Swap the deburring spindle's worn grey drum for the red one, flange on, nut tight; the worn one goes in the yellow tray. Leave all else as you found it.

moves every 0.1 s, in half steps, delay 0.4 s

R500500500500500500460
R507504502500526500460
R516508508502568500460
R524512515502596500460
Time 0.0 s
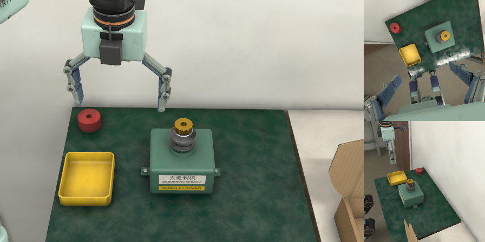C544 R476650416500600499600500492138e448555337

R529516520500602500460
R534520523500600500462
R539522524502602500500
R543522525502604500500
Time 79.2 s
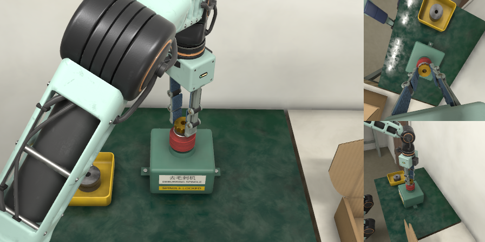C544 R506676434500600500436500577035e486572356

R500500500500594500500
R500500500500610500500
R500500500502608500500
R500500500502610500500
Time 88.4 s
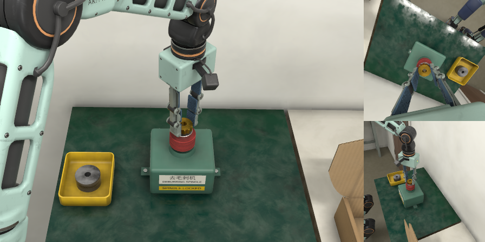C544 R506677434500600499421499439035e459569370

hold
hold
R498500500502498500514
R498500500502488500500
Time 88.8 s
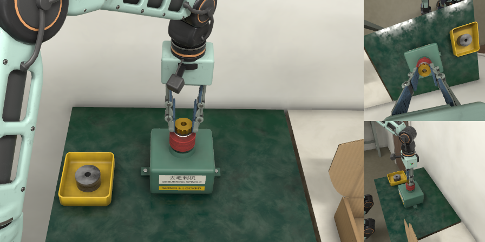C544 R506677434499600499400499503035e455570373

R500500500501450498500
R502500500500410498500
R500500500500394500500
R500500500500390500500
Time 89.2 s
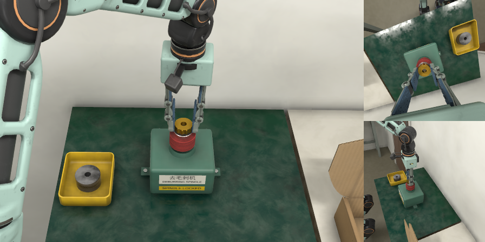C544 R506677434499600500400499503039e455570373

R500500500500390500500e527496483
R500500500500390500500
R502498500500392500500
R500500500500392500500
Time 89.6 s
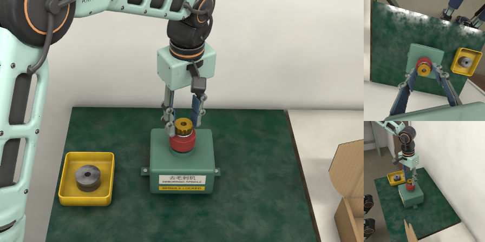C544 R506677434500600500419500442049e458569371

R500500502500390498500
R500500500500392498500
R500500500500392500500
R500500500498392500500
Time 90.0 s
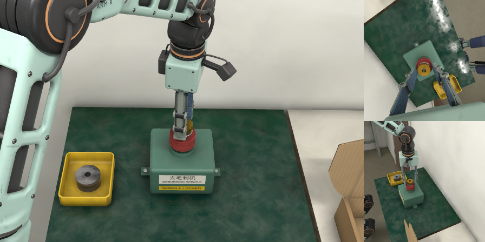C544 R506677434500600500489500401049e463569367

R500502500498392500500
R500500500500390500500
R500500500500390500500
R500500500500392500500
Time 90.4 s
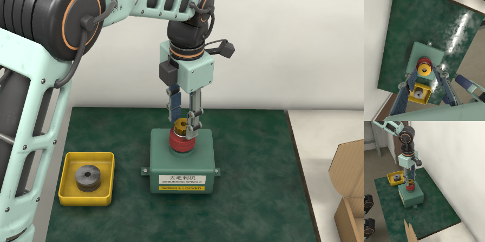C544 R506677434500600500566500424049e467568365

R500500500500390500500
R500500500500392500500e527502485
R500500500500390498500
R500500500500390498500
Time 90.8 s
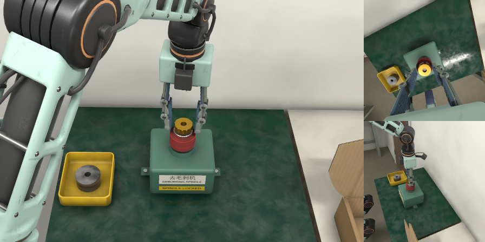C544 R506677434500600500600500498049e471569363

R498500500500390500500
R500502500500392500500
R502500500500392500500
R500500500500390500500
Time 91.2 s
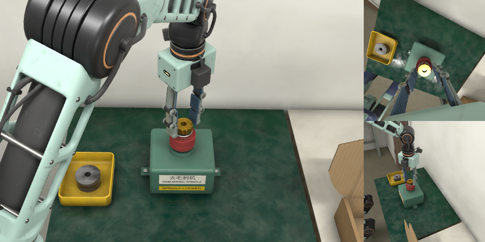C544 R506677434500600500568500573049e476569360

R500500500500392500500
R500502500500400498462
R500500500500434500500
R500500500500474500500
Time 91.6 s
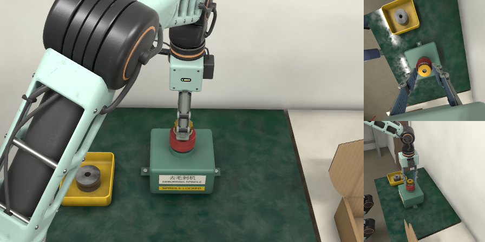C544 R506677434500600500492500600049e481570358

R500500500
hold
hold
hold
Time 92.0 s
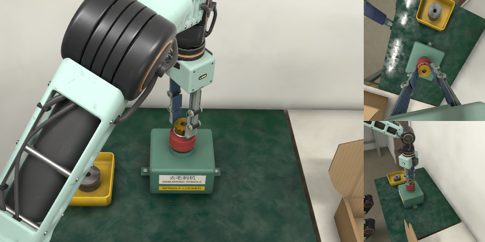C544 R506677434500600500437500578036e486572356

hold
R500500500500542500500
R500500500500584502500
R500500500500600502500
